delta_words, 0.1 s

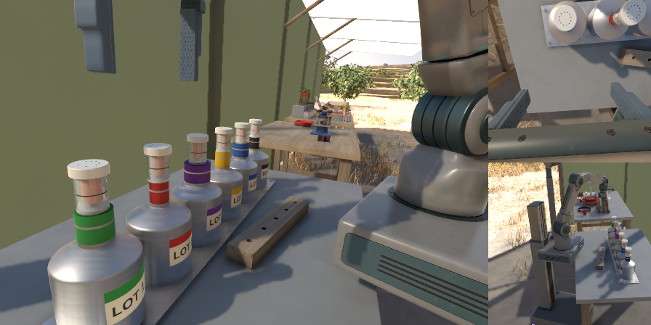R -87 -16 265, -1 100 0, 36 0 93, 110. Base. Camera 338, 2 27 96, 100 -6 0

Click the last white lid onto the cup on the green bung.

R right 9 up 2 near 4 tipaway 0 B500500500
